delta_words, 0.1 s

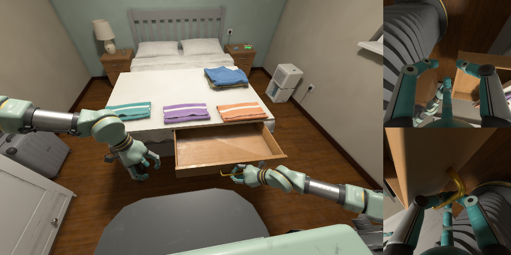R 210 689 300, -53 75 40, 13 53 -84, 0, tips 0 -6 145, 5 2 145, -4 4 146. L -165 519 250, 32 94 -9, -59 27 76, 40, tips 0 28 147, 24 -14 147, -24 -14 147. Base. Head -8 48. Camera 1434, 0 75 67, 100 0 0

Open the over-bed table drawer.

R right 2 up 1 near 14 tipaway 0 open 36t500525482i470484472m531480469 L near 1 open 1t500501500i500500500m500500500 B500500500 E500500
